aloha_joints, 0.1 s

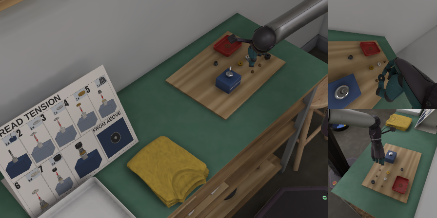R joints 47 80 60 109 56 -78 -52, 526 -79 82, 0 0 -100, 57 -82 0, 9, tips 18 29 107, 18 63 109, 7 44 65, -10 41 58, -22 41 53. Torso joints 801. Base. Camera -57 991 1186, 45 -46 -76, -72 -69 0
[0.815, 1.405, 1.041, 1.901, 0.971, -1.368, -0.899, 0.09, 0.018, 0.029, 0.107, 0.018, 0.063, 0.109, 0.007, 0.044, 0.065, -0.010, 0.041, 0.058, -0.022, 0.041, 0.053, 0.801, 0.000, 0.000, 0.000]

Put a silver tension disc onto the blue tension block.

[0.689, 1.391, 1.124, 1.871, 1.069, -1.471, -0.881, 0.00, 0.018, 0.033, 0.104, 0.019, 0.055, 0.104, 0.007, 0.044, 0.063, -0.010, 0.042, 0.057, -0.021, 0.041, 0.052, 0.802, 0.000, 0.000, 0.000]
